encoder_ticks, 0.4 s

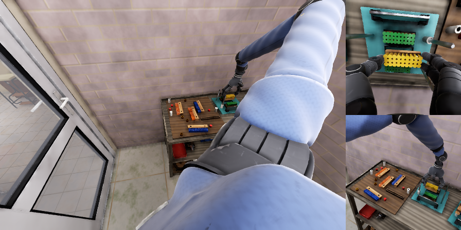R joints -5 112 -49 75 -40 35 27, 346 -1070 110, 0 2 -100, 58 82 2, 91, tips 0 -58 177, 15 55 178, -15 55 178. Torso joints 717. Base. Head -46 44. Camera 109 -71 735, 49 -51 -71, -72 -69 0
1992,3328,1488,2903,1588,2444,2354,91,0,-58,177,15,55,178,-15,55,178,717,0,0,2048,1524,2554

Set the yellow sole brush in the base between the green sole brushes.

1970,3295,1501,2876,1594,2423,2359,76,0,-46,177,15,44,178,-15,45,178,717,0,0,2048,1525,2554
